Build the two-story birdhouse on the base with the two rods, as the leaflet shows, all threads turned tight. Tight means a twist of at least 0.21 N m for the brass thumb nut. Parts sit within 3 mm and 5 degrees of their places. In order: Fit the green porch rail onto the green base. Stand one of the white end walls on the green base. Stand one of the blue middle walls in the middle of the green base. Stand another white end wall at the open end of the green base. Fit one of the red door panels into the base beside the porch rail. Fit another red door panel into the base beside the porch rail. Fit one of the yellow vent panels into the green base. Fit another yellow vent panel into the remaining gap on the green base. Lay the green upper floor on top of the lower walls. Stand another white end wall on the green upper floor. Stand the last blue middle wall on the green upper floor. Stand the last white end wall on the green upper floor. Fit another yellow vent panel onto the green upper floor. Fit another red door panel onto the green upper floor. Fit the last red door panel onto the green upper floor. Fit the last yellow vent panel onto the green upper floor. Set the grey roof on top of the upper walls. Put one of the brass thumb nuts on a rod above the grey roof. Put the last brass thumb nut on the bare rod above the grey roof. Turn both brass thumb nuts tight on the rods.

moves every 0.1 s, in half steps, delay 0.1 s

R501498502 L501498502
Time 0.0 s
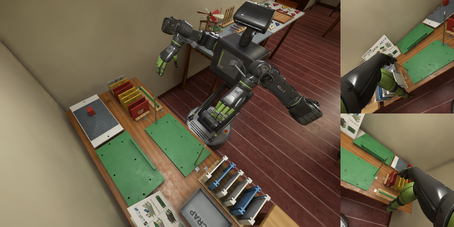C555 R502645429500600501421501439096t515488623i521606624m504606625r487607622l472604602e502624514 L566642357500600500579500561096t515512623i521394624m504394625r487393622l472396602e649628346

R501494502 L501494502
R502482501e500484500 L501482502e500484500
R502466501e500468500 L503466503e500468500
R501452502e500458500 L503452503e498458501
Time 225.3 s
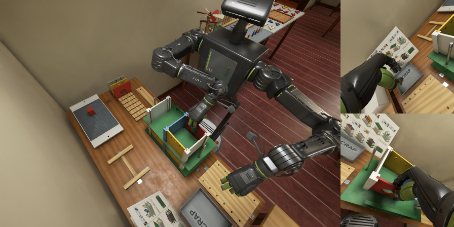C555 R539668352498600500418499443007t515534625i524555626m506558625r490543556l478542551e493609404 L562658281499600500590501543021t515471624i524436626m507435625r490459566l478461560e655621318

R493458504500498500500t500499500r500498507l501498506
R471466510501490502500
R444470515501480502500r500500503l500500503
R415474522500468500500r500500502l500500502
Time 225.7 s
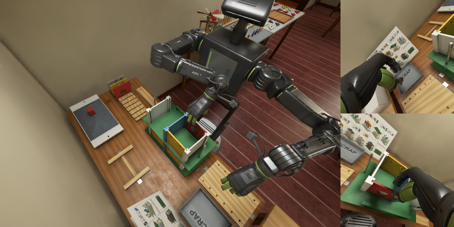C555 R538661352498600500419499441018t515530625i524563626m506563625r490541562l479540556e490604407 L563658281499600500590501544021t515471624i524436626m507435625r490459566l478461560e655621318

R394474528501460502500r500500502l500500502
R385478536502456501500e415494626
R387482540502454501500r500500502
R393488549501452504500
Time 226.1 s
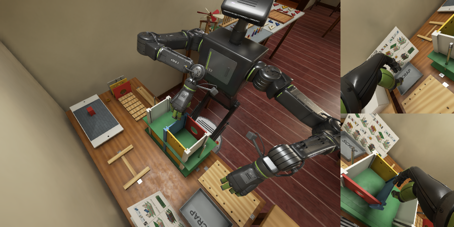C555 R514655358497600501439499420017t515531625i524563626m506563625r490541565l479540559e472603429 L562658281499600500590501543021t515471624i524436626m507435625r490459566l478461560e655621318

R397494556501452504500
R401504565501452504500
R405512571501452504500
R410520575501456504500e498530627
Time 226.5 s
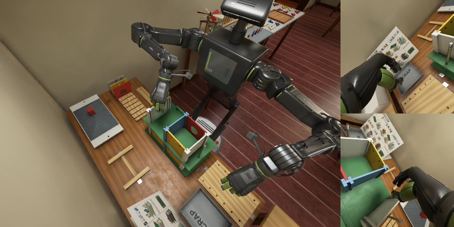C555 R492654369495600501471499404017t515531625i524563626m506563625r490541566l479540559e462608460 L562658281499600500590501544021t515471624i524436626m507435625r490459566l478461560e655621318

R413526577501460504500e509526611
R414530574501464504500e515524595
R413532570499466504500
R411536571499470504500
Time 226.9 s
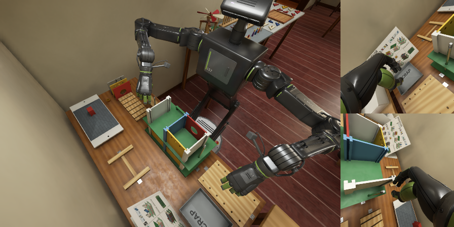C555 R475659383493600500498499400017t515531625i524563626m506563625r490541566l479540559e463614486 L562658281499600500590501544021t515471624i524436626m507435625r490459566l478461560e655621318

R412538575501474504500
R416538580501474504500
R421540585499474504500
R425540592499474502500
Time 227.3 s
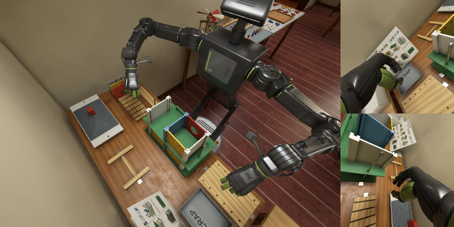C555 R453668401491600497522499402017t515531625i524563626m506563625r490541566l479540559e468619499 L562658281499600500590501544021t515471624i524436626m507435625r490459566l478461560e655621318

R430540595501476502500
R433542598501476504500
R436542602499474504500
R438542603499474502500
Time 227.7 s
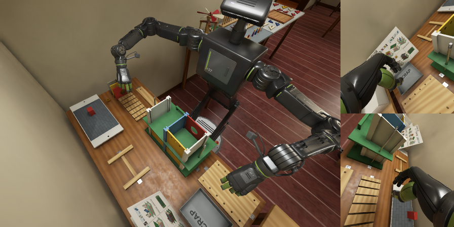C555 R438678421490599495539499408017t515531625i524563626m506563625r490541566l479540559e472622507 L562658281499600500590501544021t515471624i524436626m507435625r490459566l478461560e655621318

R442544602501474502500e497506497
R445546599501476502500e493504487
R450544592501478502500
R460540577501482502500
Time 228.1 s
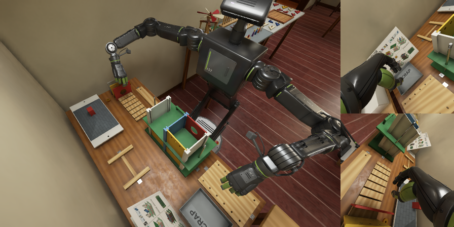C555 R425688443491599492555498417017t515531625i524563626m506563625r490541566l479540559e472624507 L562658281499600500590501544021t515471624i524436626m507435625r490459566l478461560e655621318

R470534558501486502500
R482524536501490502500
R492516519
R498508507
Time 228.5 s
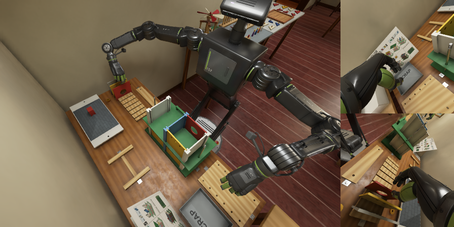C555 R417696456491599490564498423017t515531625i524563626m506563625r490541566l479540559e470627502 L562658281499600500590501544021t515471624i524436626m507435625r490459566l478461560e655621318

R501504502
hold
R502498501
hold
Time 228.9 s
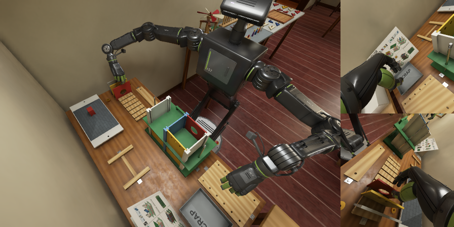C555 R417697457491599491565499424017t515531625i524563626m506563625r490541566l479540559e470628501 L562658281499600500590501544021t515471624i524436626m507435625r490459566l478461560e655621318

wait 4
R503498497
hold
hold
hold
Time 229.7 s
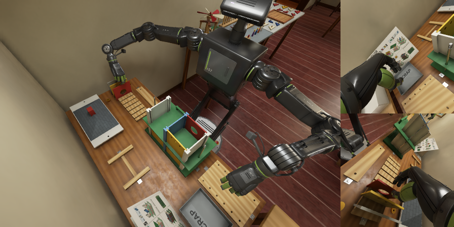C555 R417697457491599491564499424017t515531625i524563626m506563625r490541566l479540559e470628502 L562658281499600500590501544021t515471624i524436626m507435625r490459566l478461560e655621318

R504504499500498500500
R503514497
R501524496
R501530496
R501534498
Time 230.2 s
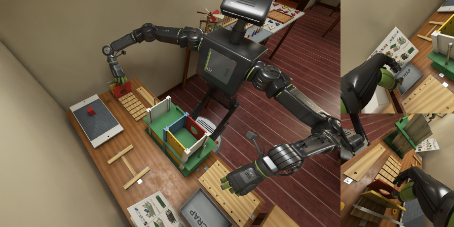C555 R417701456491599491565499424017t515531625i524563626m506563625r490541566l479540559e469629500 L562658281499600500590501544021t515471624i524436626m507435625r490459566l478461560e655621318

R502532501
R502522501
R502508499
hold
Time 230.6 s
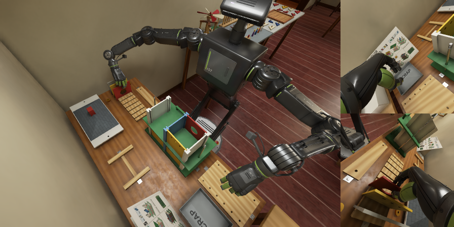C555 R417708456491599491565498424017t515531625i524563626m506563625r490541566l479540559e468633498 L562658281499600500590501544021t515471624i524436626m507435625r490459566l478461560e655621318

R502498501
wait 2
Rt500506500i500493500m500496501
hold
Rt500506500i499493499m500495500
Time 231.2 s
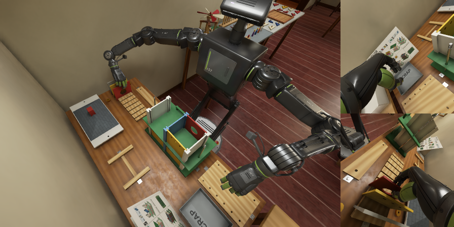C555 R417708456491599491565499424015t515532625i524562626m506562625r490541566l479540559e468633497 L562658281499600500590501544021t515471624i524436626m507435625r490459566l478461560e655621318

Rt500505500i499493500m500494500
Rt500505500i500494500m500494500
Rt500500499i500499499m500494500
Rt500505498i499494498m500498499
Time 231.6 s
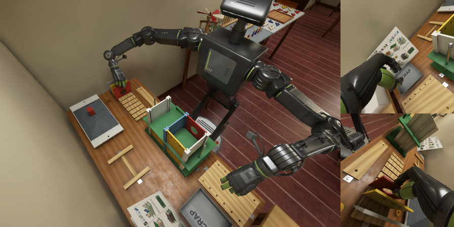C555 R417708456491599491565499424003t515537625i524555627m507556626r490541566l479540559e468633498 L562658281499600500590501544021t515471624i524436626m507435625r490459566l478461560e655621318

Rt501512496i498493497m499497497r500500498l500500499
Rt502518494i498491497m499495496r500500497l500500497
Rt502519494i498491497m499494497l501500497
Ri498490497r500500497
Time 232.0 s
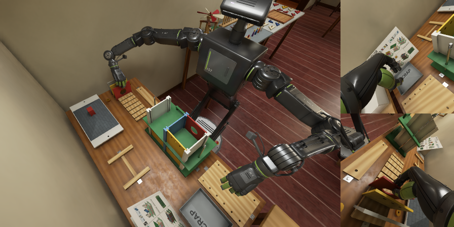C555 R417708456491599491565499424001t515537625i524553626m506554625r490541565l478540558e468633497 L562658281499600500590501544021t515471624i524436626m507435625r490459566l478461560e655621318

Rt502517494r500500497l501501498
Rl500500498
Rr500500497l500500498
Rl500500498
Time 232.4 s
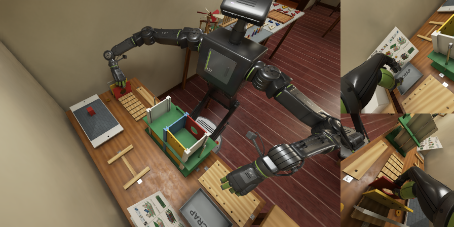C555 R417708456491599491565499424001t515538625i525553627m506554625r490541561l479540554e468633497 L562658281499600500590501544021t515471624i524436626m507435625r490459566l478461560e655621318

R502496501r500501497l500501498
R502482501
R501466502
R502450499i496489496r499501498l500501498
R504444499
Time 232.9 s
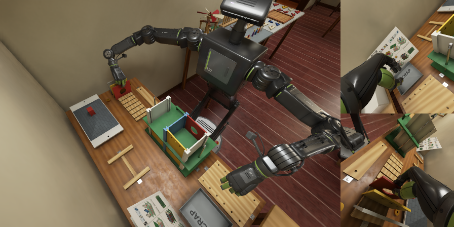C555 R417705456491599491565499424001t515538625i525553627m506554625r490541558l479541552e469631499 L562658281499600500590501544021t515471624i524436626m507435625r490459566l478461560e655621318

R504448499
R506454490500502500500
R517450469502508501500
R525442446505516503500e511470526
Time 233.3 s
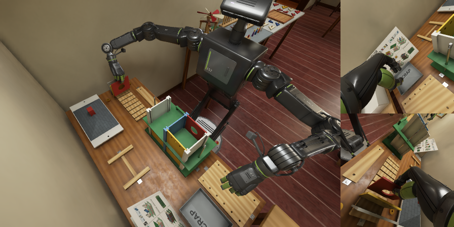C555 R418695456491599491565499424001t514538625i524553626m506555626r490542556l478542551e470627503 L562658281499600500590501544021t515471624i524436626m507435625r490459566l478461560e655621318

R534430427505522503500
R544424416507524502500
R549424413507526504500
R552424416507530504500
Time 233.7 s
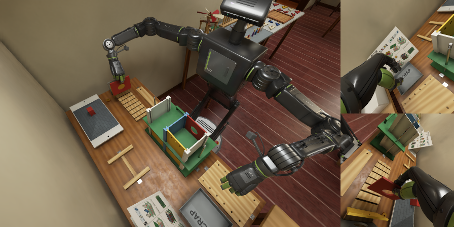C555 R423682443488599496555503416001t514538625i524553626m506555626r490542556l478542551e472622507 L562658281499600500590501544021t515471624i524436626m507435625r490459566l478461560e655622318

R557426419507530502500
R565430423509530502500
R570432428509532502500
R575434433508534500500e486474469
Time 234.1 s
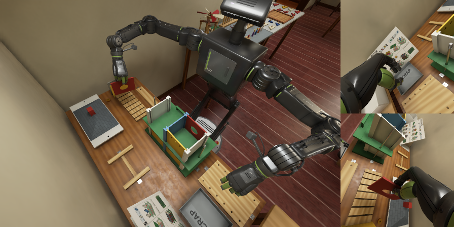C555 R436664423485599507533511406001t514538625i524553626m506555626r490542556l478542551e471619506 L562658281499600500590501544021t515471624i524436626m507435625r490459566l478461560e655622318

R581436437508536500500
R586438440510536499500
R589442444512538499500
R589442444512540497500
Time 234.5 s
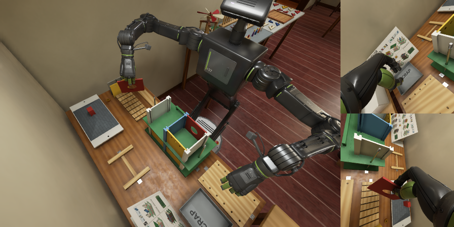C555 R453651409487598517508519402001t514538625i524553626m506555626r490542556l478542551e467613497 L562658281499600500590501544021t515471624i524436626m507435625r490459566l478461560e655621318

R586444440512542497500e484444407
R585446436514546496500
R586454434513550495500
R589464431513552493500
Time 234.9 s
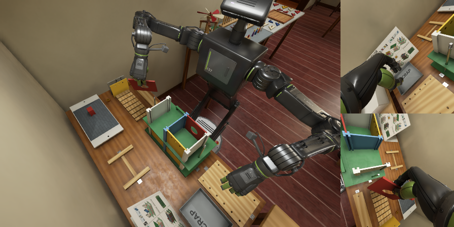C555 R472639396496595530478528407001t514538625i524553626m506555626r490542556l478542551e464602478 L562658281499600500590501544021t515471624i524436626m507435625r490459566l478461560e655621318

R591472430511554493500e522444380
R590480433509554494500e533448388
R582486441507548494500e536462402
R572492450504542493500e536472416
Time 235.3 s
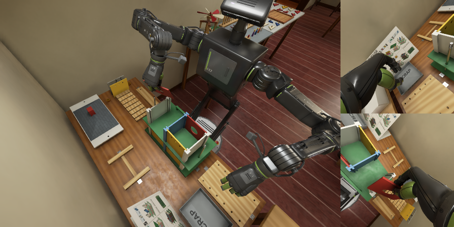C555 R492633381513592536446537425001t514538625i524553626m506555626r490542556l478542551e468590453 L562658281499600500590501544021t515471624i524436626m507435625r490459566l478461560e655621318

R553496465502532493500
R534498479501520496500
R518502489501512498500
R508502498
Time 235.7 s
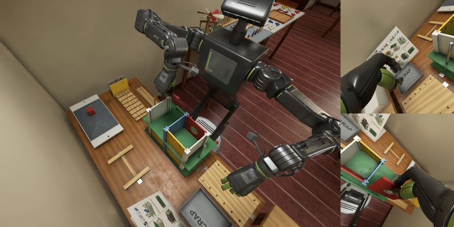C555 R505632371525591534431541441001t514538625i524553626m506555626r490542556l478542551e474586439 L562658281499600500590501544021t515471624i524436626m507435625r490459566l478461560e655621318

R504500501
R502500501
hold
R499498502500502500500
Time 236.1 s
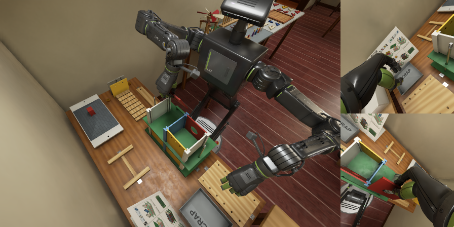C555 R506633371526590534430542443001t514538625i524553626m506555626r490542556l478542551e475586438 L562658281499600500590501543021t515471624i524436626m507435625r490459566l478461560e655621318

hold
R501498504
R501500504
R502508506497502503500
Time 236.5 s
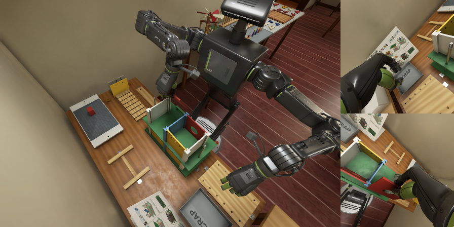C555 R506633370527590534429542443001t514538625i524553626m506555626r490542556l478542551e475586438 L562658281499600500590501544021t515471624i524436626m507435625r490459566l478461560e655621318

R500516506495506505500
R500516506497506505500
R500512506497506505500
hold
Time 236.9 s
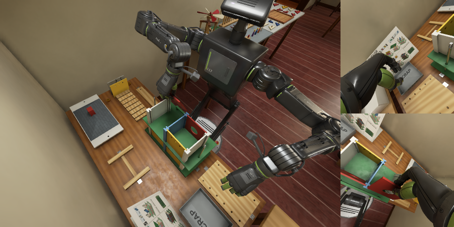C555 R506636371525592531426538445001t514538625i524553626m506555626r490542556l478542551e474586438 L562658281499600500590501544021t515471624i524436626m507435625r490459566l478461560e655621318

R499502504
hold
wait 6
R500498506t504517494m500492496r500501499
hold
